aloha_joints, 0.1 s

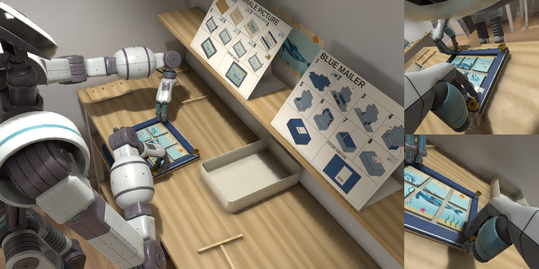R joints 35 17 -68 119 -8 -101 72, 454 98 52, 1 0 -100, 100 -9 1, 11, tips 26 43 153, 33 71 153, 8 78 155. L joints 54 43 -41 65 89 -102 -113, 645 394 53, 0 0 -100, 56 83 0, 36, tips 23 -32 154, 34 -91 155, 9 -86 155. Torso joints 548. Base. Camera -26 -972 1342, 40 61 -68, 86 -51 5
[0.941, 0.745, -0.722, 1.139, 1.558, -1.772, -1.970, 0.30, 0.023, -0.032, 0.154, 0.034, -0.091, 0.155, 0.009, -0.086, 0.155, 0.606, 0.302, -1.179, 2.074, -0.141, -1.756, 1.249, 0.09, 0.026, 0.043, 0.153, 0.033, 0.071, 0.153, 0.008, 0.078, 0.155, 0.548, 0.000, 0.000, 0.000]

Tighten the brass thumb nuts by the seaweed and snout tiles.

[0.806, 0.822, -0.607, 1.274, 1.609, -1.507, -1.572, 0.28, 0.022, -0.033, 0.154, 0.034, -0.089, 0.155, 0.009, -0.084, 0.155, 0.604, 0.305, -1.175, 2.073, -0.140, -1.757, 1.251, 0.00, 0.024, 0.059, 0.147, 0.032, 0.069, 0.153, 0.008, 0.065, 0.150, 0.547, 0.000, 0.000, -0.001]
